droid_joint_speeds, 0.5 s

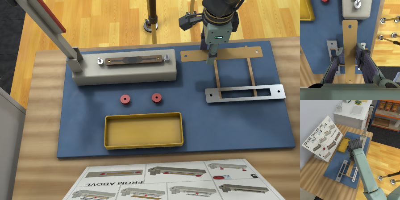R joints -44 107 75 99 71 101 39, 705 -69 922, 0 0 -100, -99 13 0, 33. Torso joints 555. Camera 1113 -260 1580, -42 2 -91, 16 98 -6

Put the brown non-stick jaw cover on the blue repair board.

[-0.24, -0.19, 0.15, 0.09, 0.21, -0.12, 0.23, 0.77, 0.000]
